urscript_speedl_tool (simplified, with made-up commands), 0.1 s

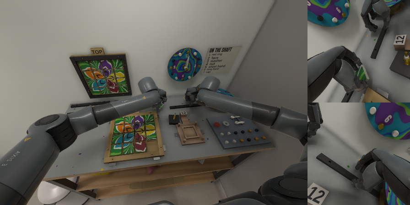R 228 502 535, 1 100 0, -13 0 99, 29, tips 17 25 123, 26 69 125, 6 70 124, -13 40 67. L 39 495 506, 0 100 2, -50 2 -87, 42, tips 17 -12 124, 26 -73 125, 6 -69 125, -13 -40 63. Base. Camera 548, 0 69 72, 100 0 0

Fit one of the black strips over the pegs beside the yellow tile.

right: speedl(in_tool([0.000, 0.000, 0.000, 0.00, 0.00, 0.00]), a=5)
right: rq_move(179)
right: set_thumb([0.000, 0.000, 0.000])
right: set_index([0.000, 0.000, 0.000])
right: set_middle([0.000, 0.000, 0.000])
right: set_ring([0.000, 0.000, 0.000])
left: speedl(in_tool([0.095, 0.192, -0.012, -0.05, 0.05, 0.76]), a=5)
left: rq_move(183)
left: set_thumb([0.000, 0.000, 0.000])
left: set_index([0.000, 0.000, 0.000])
left: set_middle([0.000, 0.000, 0.000])
left: set_ring([0.000, 0.000, -0.014])
set_base([0.000, 0.000, 0.00])
